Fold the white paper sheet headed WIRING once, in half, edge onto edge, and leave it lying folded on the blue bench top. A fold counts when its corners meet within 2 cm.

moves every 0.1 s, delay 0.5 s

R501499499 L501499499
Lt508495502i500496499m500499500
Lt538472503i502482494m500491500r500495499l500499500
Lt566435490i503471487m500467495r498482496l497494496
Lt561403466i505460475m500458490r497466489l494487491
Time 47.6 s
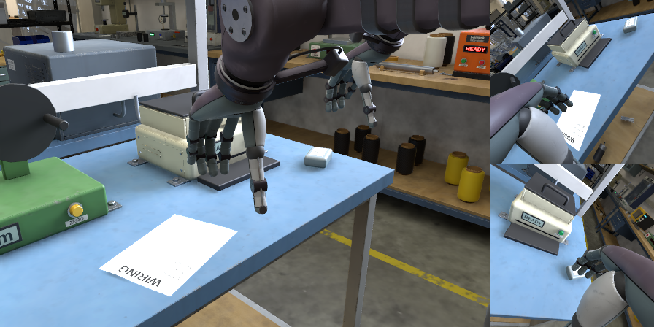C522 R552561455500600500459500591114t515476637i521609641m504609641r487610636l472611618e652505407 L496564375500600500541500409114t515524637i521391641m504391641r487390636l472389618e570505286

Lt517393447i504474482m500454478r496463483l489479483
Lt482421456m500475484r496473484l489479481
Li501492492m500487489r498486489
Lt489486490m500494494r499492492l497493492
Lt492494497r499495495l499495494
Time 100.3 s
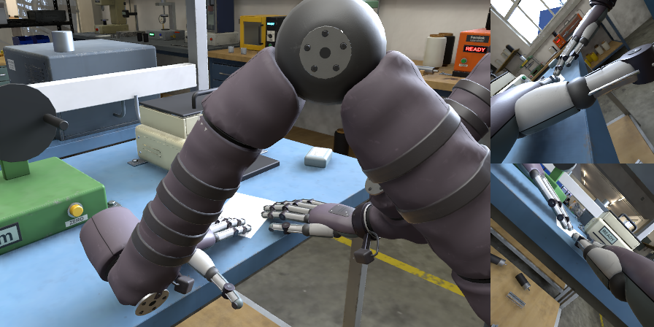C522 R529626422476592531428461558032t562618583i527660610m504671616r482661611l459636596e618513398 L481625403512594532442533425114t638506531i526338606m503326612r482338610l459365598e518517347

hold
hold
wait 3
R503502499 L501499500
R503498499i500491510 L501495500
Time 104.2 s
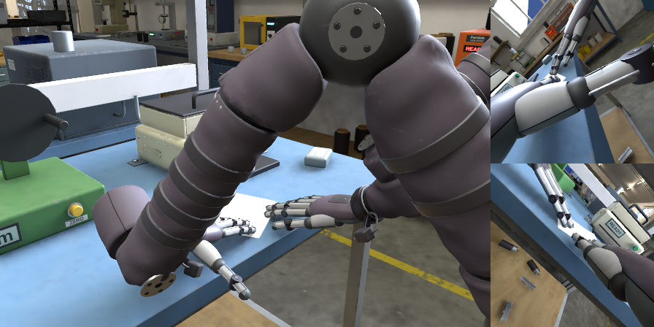C522 R533622421488597522424477561035t562618583i526663606m503675611r482661611l459636596e623510399 L482622400506597524441523423114t638506531i526338607m503326612r482339611l459365598e523512343

Ri504489513m503486516r500497503
Ri504488513m503486516 L502510501
Ri504488513m503485516r500498503
Ri505487514m503484516
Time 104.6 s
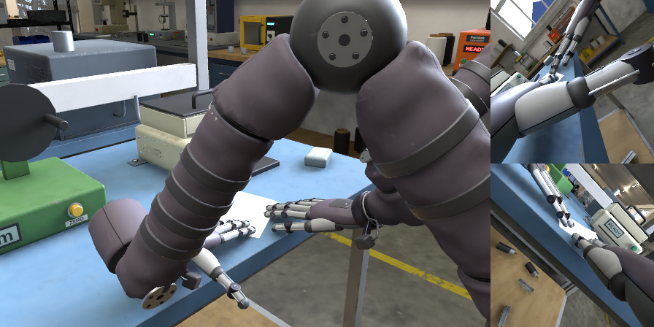C522 R533624421485596524425473561037t562618583i525664604m503676609r482663609l459636596e622511398 L482625401508596528442527424114t638506531i526334602m503323608r482335606l459365598e521514344

Rm504484517
Ri505487514m504484517
Ri505487514m504483517r500499500
R505514498i505486514m503483517
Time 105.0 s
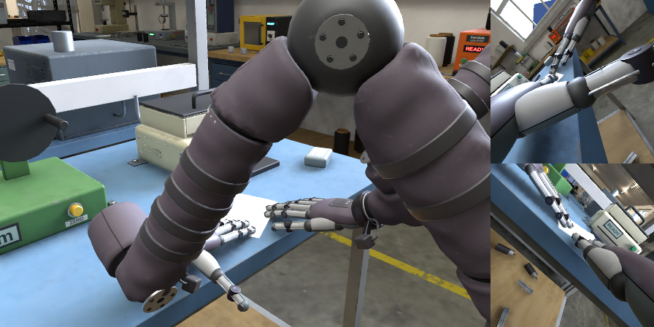C522 R532624421485596524425472561035t562618583i525662606m503675611r482661611l459636596e622511398 L482625401508595529441528424114t638506531i526334601m502323607r481335606l459365598e520515345

Rm503482517
Rm503482517r500501499
Ri505486513m503482517
Rr500501499
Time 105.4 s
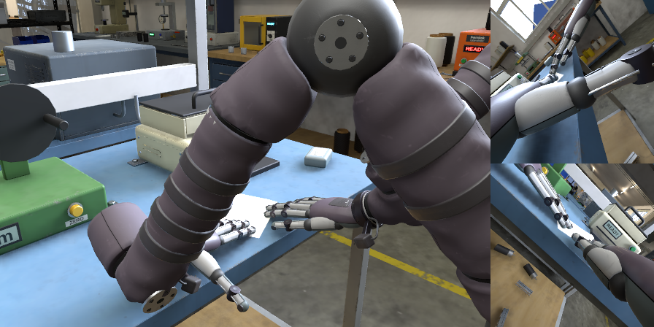C522 R532623421484596525426472561034t562618583i526661608m504673613r482661612l459636596e622511398 L482625401508595529441528424114t638506531i526334601m502323608r481335606l459365598e520515345

hold
Ri505487513m503482517
hold
hold
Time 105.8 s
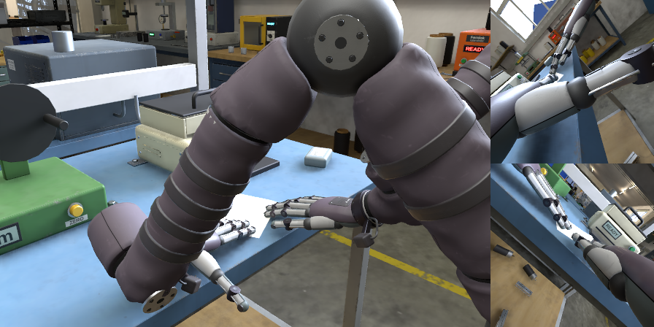C522 R532623421483595525426471561032t562618583i526660609m504672615r482660611l459636596e622511398 L482625401508595529441528424114t638506531i526334601m502323608r481335606l459365598e520515345

hold
R506510497m503482518 L502504501493500504500
R506504497496499492500i506487513 L503498501
R506500498497499493500 L503493501494500503500
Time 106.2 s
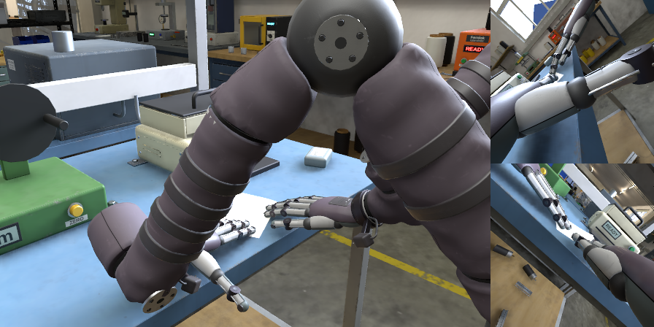C522 R532623422484595525426471561032t562618583i527660610m504671615r482661611l459636596e622511398 L482625401508595529441528424114t638506531i526334601m502323608r481335606l459365598e520515345

R506498498498499495500m502483516 L502490501496501502500
R505497498498498496500m501485513 L502490501
R504496498499498498500i502493505m501488510 L501489501499500501500
R502496499500499499500i500497502m500491507 L501489501501500500500
R501497500501500501500i499500499m499495504 L501489501502500499500
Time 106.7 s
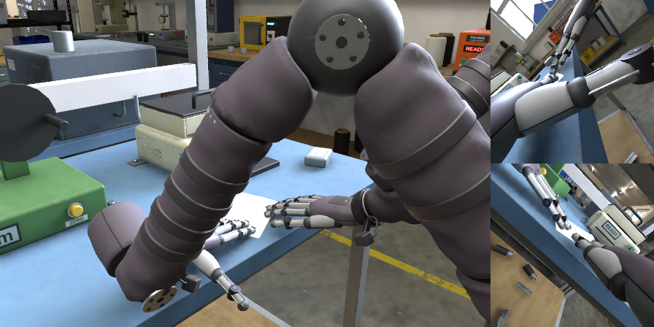C522 R532622422484596525426472561031t562618583i528658611m505670617r482661611l459636596e623510398 L482625401508596528442528424114t638506531i526335603m503324609r482336607l459365598e521514344

R499497502502500502500i497506494m499499501 L501491500503500498500
R498497502502500503500i497509492m499503497 L501492500503500498500
Ri497508493m499508493 L501495500
Ri498505495m499510490
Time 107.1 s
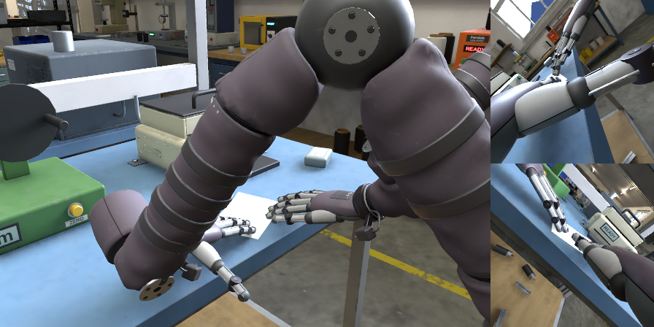C522 R532620421484595525425472560022t562618583i531650620m506662626r482661611l459636596e625509398 L482622401508596526441526424114t638506531i527340610m504329615r482339611l459365598e522513343

Rm499508492
Ri500501499m499505495
hold
Rm500501499
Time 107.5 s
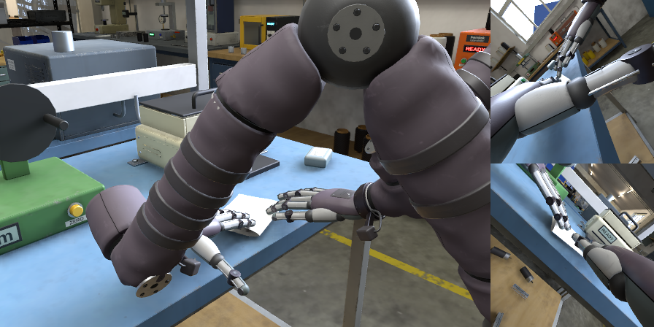C522 R532619422483595527426469560022t562618583i529652616m506658628r482661611l459636596e625509397 L482619401509595529441529424114t638506531i527341610m504329616r482339611l459365598e523512342

hold
hold
hold
R501499500
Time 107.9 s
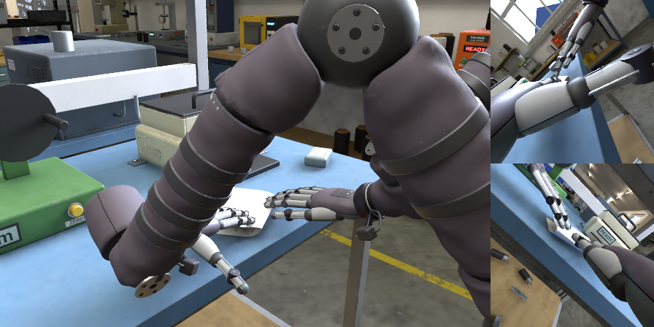C522 R531618422481594528426468559031t562618583i527659610m504670617r482661611l459636596e625509397 L482618402510595530442530425114t638506531i527341610m504329616r482339611l459365598e523512341

R500498500 L501497500
R500495501 L500494500
R499492501 L500492500
R499490501 L500490499
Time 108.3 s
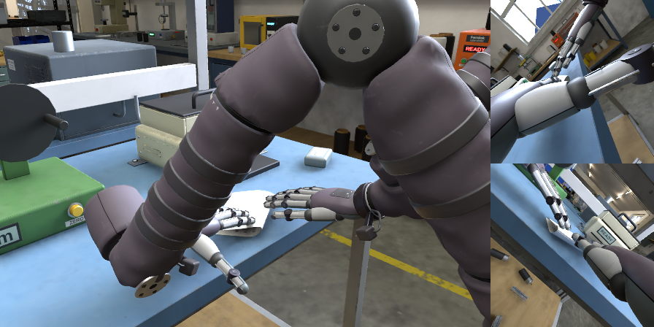C522 R531618422481594528426468559032t562618583i527660610m504671616r482661611l459636596e625509397 L482618402510595530442530425114t638506531i527341610m504329616r482339611l459365598e523512341

R499490501 L500490499
R498490501 L500489500
R499491500 L500491500
hold
hold
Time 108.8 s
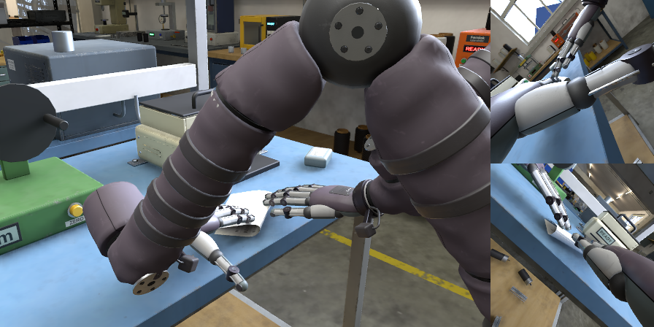C522 R531617422481594528426468559032t562618583i527660610m504671616r482661611l459636596e625509397 L482616402510595530442530425114t638506531i527341610m504329616r482339611l459365598e523512341

hold
hold
hold
hold
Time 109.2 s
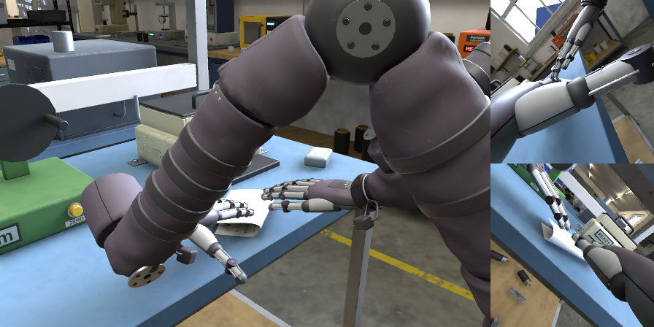C522 R530614423481594528426468559032t562618583i527660610m504671616r482661611l459636596e627508397 L482613402510595530442530425114t638506531i527341610m504329616r482339611l459365598e524511340

hold
hold
hold
hold
hold
R501499500
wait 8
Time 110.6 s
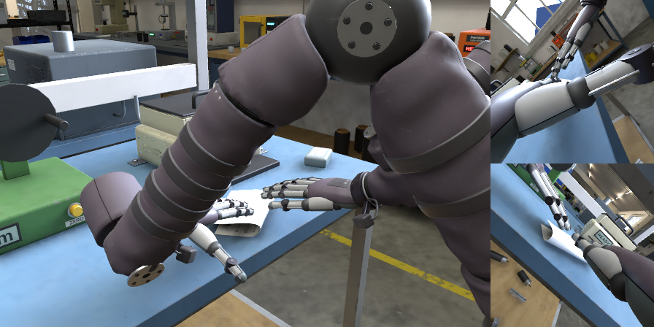C522 R530614423481594528426468559032t562618583i527660610m504671616r482661611l459636596e627508397 L482613402510595530442530425114t638506531i527341610m504329616r482339611l459365598e524511340

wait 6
L502499482500494500500
L502500466500488500500
L505501457500484500500
L509504461500483500500
L513513470500483500500
L516520479500484500500
L516521494500488500500
L515516509500493500500
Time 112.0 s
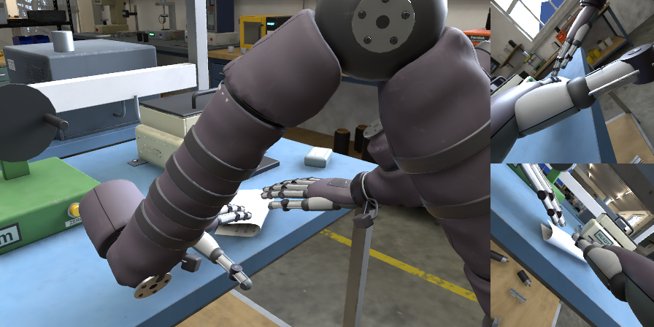C522 R530614423481594528426468559032t562618583i527660610m504671616r482661611l459636596e627508397 L482613395508595531448530420114t638506531i527341610m504329616r482339611l459365598e526509336

L513508522
L512503528
L509501525
L507502518
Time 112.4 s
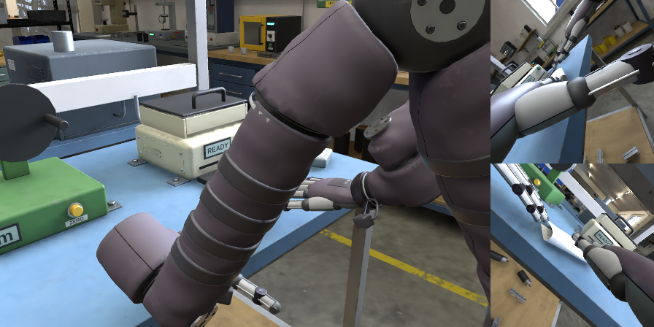C522 R530614423481594528426468559032t562618583i527660610m504671616r482661611l459636596e627508397 L485618386502595532464531412114t638506531i527341610m504329616r482339611l459365598e530506326

L504507510
L503510505
L501509502
L499505501
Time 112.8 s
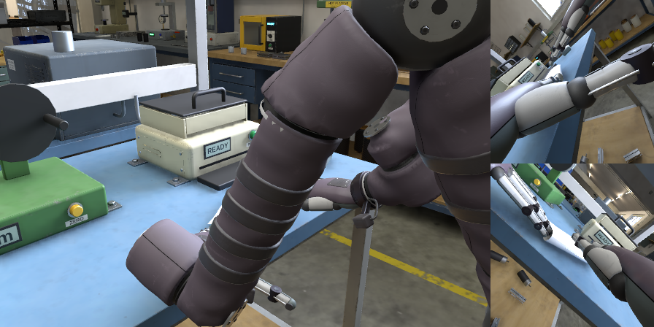C522 R530614423481594528426468559032t562618583i527660610m504671616r482661611l459636596e627508397 L489621391501595532468531410114t638506531i527341610m504329616r482339611l459365598e531506327

R499499501 L490503505499505501500
R496499503500501500500 L480501510499511501500
R494498504500502499500 L472501515499516501500
R494498504499503499500 L469501518498517500500
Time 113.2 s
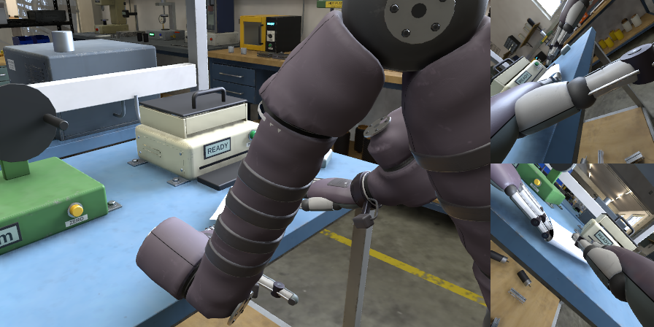C522 R530614423481594528426468559032t562618583i527660610m504671616r482661611l459636596e627508397 L490624396501595532468531411114t638506531i527340609m504328614r482339611l459365598e529507330

R494497504 L470501519498518500500
R494498504499502499500 L471501520498518501500
R494498504499502499500 L472501521499518501500
R494498504499502499500 L474501520499517501500
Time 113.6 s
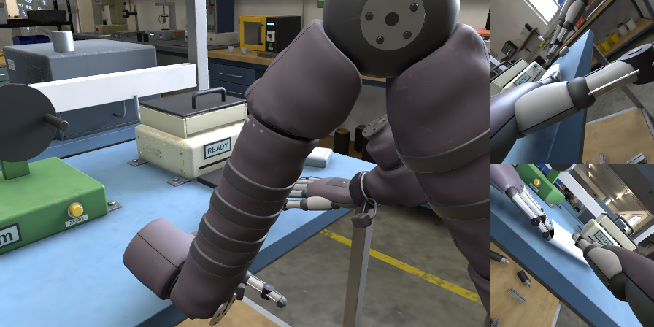C522 R529614423482594528426468560032t562618583i527660610m504671616r482661611l459636596e626508397 L486624399503594533461532414114t638506531i527339608m504327614r482339611l459365598e527509335

L483501514499512501500
R499498501500501500500 L492501507498507501500
L498501502
hold
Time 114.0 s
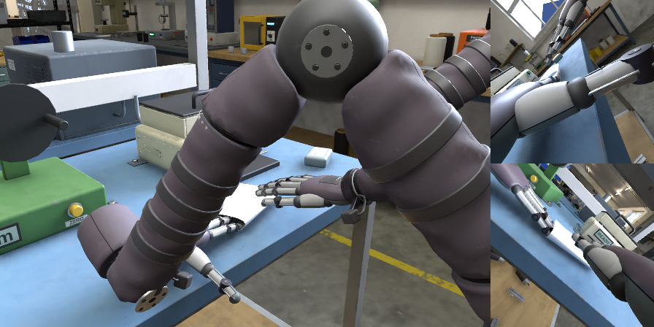C522 R527613425484595527428470562032t562618583i527660610m504671616r482661611l459636596e625509398 L476624405510594532444532423114t638506531i527339608m504327613r482339611l459365598e518517346

hold
hold
R506504500
R510508500500501500500
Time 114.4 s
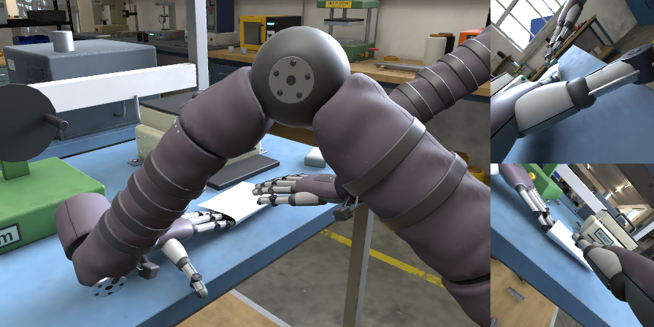C522 R525613426485595527429471563032t562618583i527660610m504671616r482661611l459636596e624510398 L471624410514594530435532432114t638506531i527338607m504327613r482339611l459365598e513525354

R512511498
R511511496
R509511495
R508511495
R507510495
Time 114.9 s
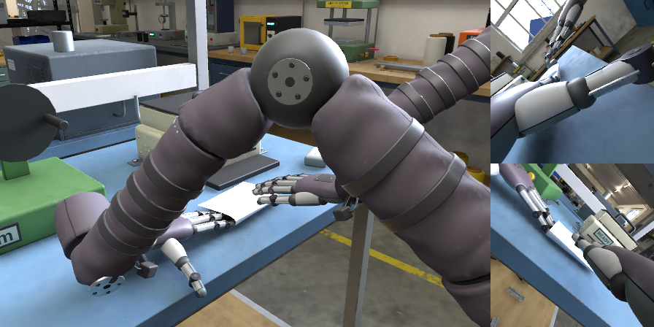C522 R526613426485595527429470564032t562618583i527660610m504671616r482661611l459636596e624510398 L471624410515594530434532432114t638506531i527338607m504327613r482339611l459365598e512525354

R507511495
R505511496
R503512497
R502512499
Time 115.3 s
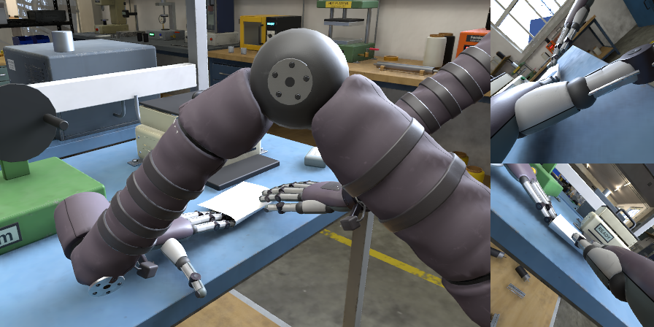C522 R529617425485595527429471564032t562618583i527660610m504671616r482661611l459636596e623510398 L471625410515594530434532432114t638506531i527338607m504327613r482339611l459365598e512525354

R502512499 L501500499
L501495499
R502506499m500498502 L500490498
Ri500497503 L494489492
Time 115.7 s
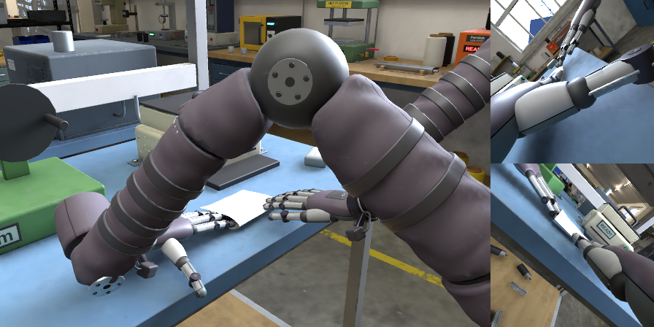C522 R531621423485595527429471564032t562618583i527660610m504671616r482661611l459636596e622510397 L471624410515594530434532432114t638506531i527338607m504327613r482339611l459365598e512525354

Ri500496504m500496505 L488491485
Rm500495505 L484491478
Ri500495505m500495506 L485490475500499500500
Ri501495506m500494506 L495486479500496500500
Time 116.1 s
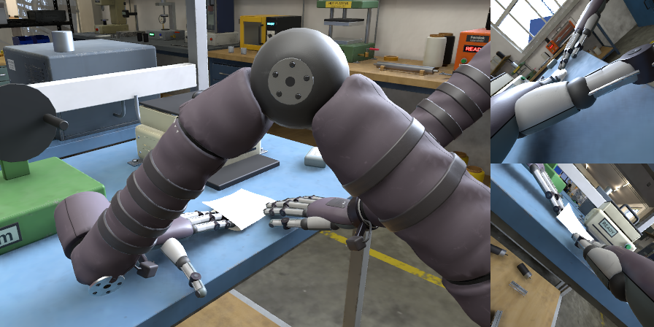C522 R531624423484595528429469564034t562618583i527662607m504673613r482661611l459636596e619512397 L471624410515594530434532432114t638506531i527339608m504327614r482339611l459365598e513525354

Ri501495506m501494507 L507483487500494500500
L523484498500494500500
Ri501495506m501494507 L532489508500495500500
Ri501495506m501494507 L534496515499497501500
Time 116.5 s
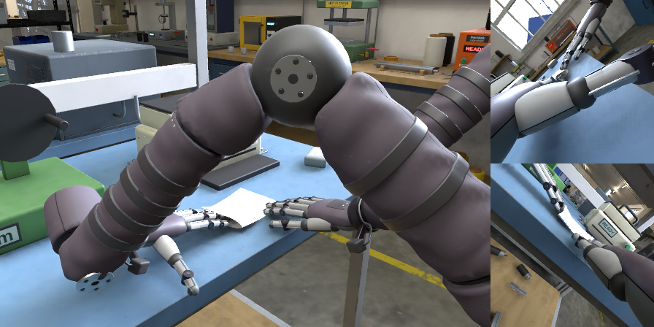C522 R531624423484594528430469564034t562618583i526661607m504673613r482661611l459636596e619512397 L468621406514595529434530431114t638506531i527341610m504329616r482339611l459365598e512524352

Ri501494507m501494508 L531502517
Rm501493508 L524507516498499501500
L517510512498500501500
Ri501494506m500493507 L510511508498500502500
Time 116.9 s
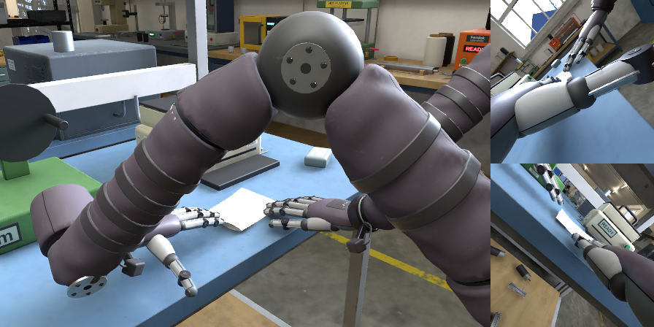C522 R531624423483594529430468564033t561618583i527661608m504672614r482661611l459636596e619512397 L468617401512595530438531428114t638506531i527341610m504329616r482339611l459365598e515520348

L505512503
R503506499 L502512501499500502500
R503507499497500496500 L501512499
R503508499 L501512499499500501500
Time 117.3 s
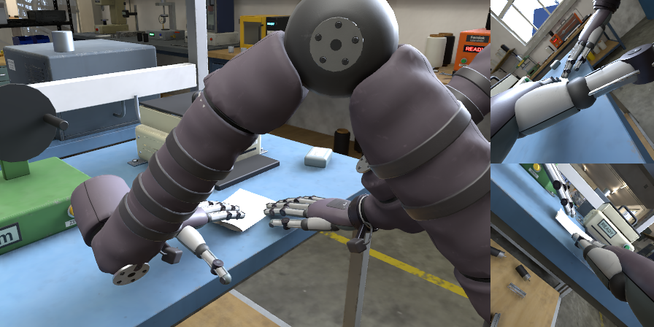C522 R531624423483594529430468564032t562618583i527660609m505672616r482661611l459636596e619512397 L478617406510595529440529426114t638506531i527341610m504329616r482339611l459365598e520515345

R503509499496500496500m500493507 L501513499
L501512500498500501500
Ri502494507
R503508499m501492509
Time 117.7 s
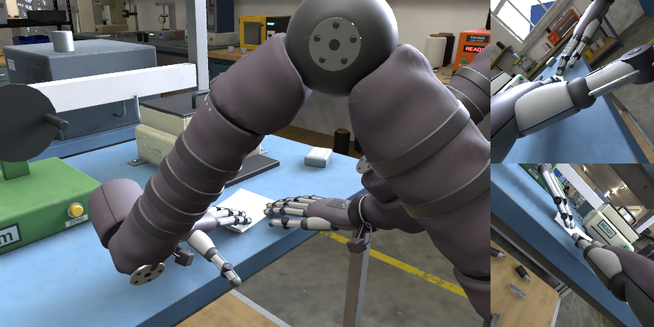C522 R531624423483594529430467564032t562618583i527659610m504671616r482661611l459636596e619512397 L480621408509596527439527425114t638506531i527341610m504329616r482339611l459365598e520515347

Ri502493508
Rm501491510
Ri502492509
Rm501490511
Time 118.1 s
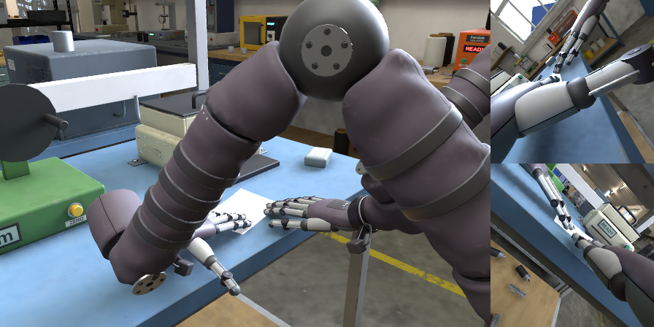C522 R531624423483594529430468564033t562618583i526660608m504672614r482661611l459636596e619512397 L480624408510595529440528425114t638506531i526337606m503325611r482338610l459365598e519517348

hold
Ri503492509m501490511
Ri503492509m501490511
hold
Ri503491509m501489511
hold
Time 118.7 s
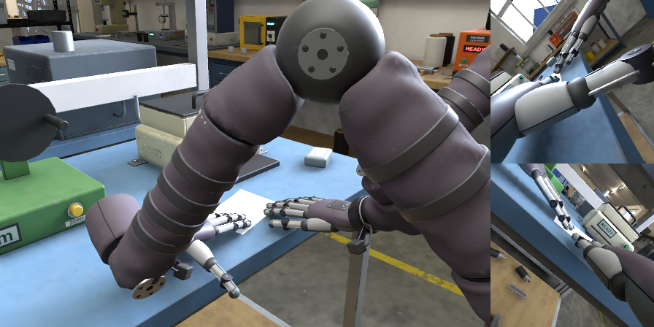C522 R530624423482594529430467564033t562618583i526660609m504672615r482661611l459636596e618512397 L480625408510595530440530426114t638506531i526337605m503325611r482337609l459365598e518518349

hold
R504509499i503492508
hold
hold
Ri503492508
hold
hold
Rm501489510
Ri503492508
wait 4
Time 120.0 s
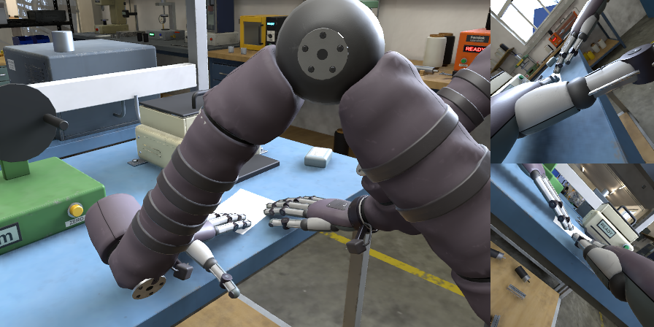C522 R530624423482594529431467564032t561618583i527659610m504671616r482661611l459636596e619512397 L480625408510595529440530426114t638506531i526337605m503325611r482337609l459365598e518518349

Rm501490511
hold
hold
Rm500489511
Ri503492509
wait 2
Rm500489511
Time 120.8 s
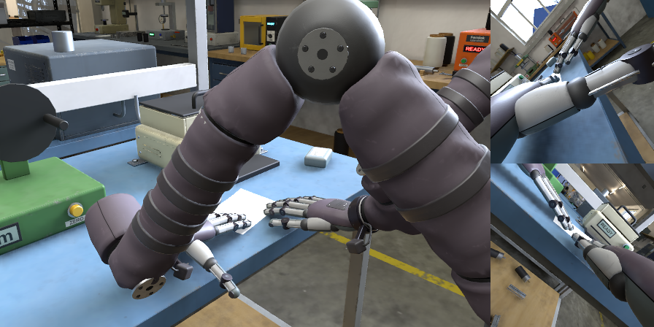C522 R530624423482594529431467564032t561618583i527659610m505671616r482661611l459636596e619512397 L480624408510595529440530426114t638506531i526337605m503325611r482337609l459365598e518518349

hold
hold
Ri503492508
hold
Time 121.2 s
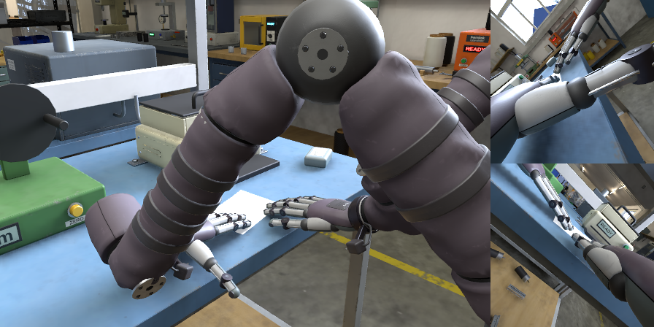C522 R530624423482594529431467564032t561618583i527659610m505671616r482661611l459636596e619512397 L480624408510595529440530426114t638506531i526337605m503325611r482337609l459365598e518518349

hold
hold
hold
Rm500489512
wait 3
Rm500489511
hold
hold
Ri503492507
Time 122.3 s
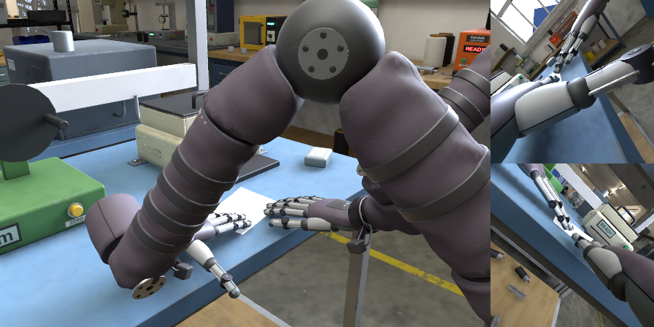C522 R530624423482594529431467564031t561618583i527659610m504671617r482661611l459636596e619512397 L480624408510595529440530426114t638506531i526337605m503325611r482337609l459365598e518518349

Rm499490510
hold
Ri502493507
hold
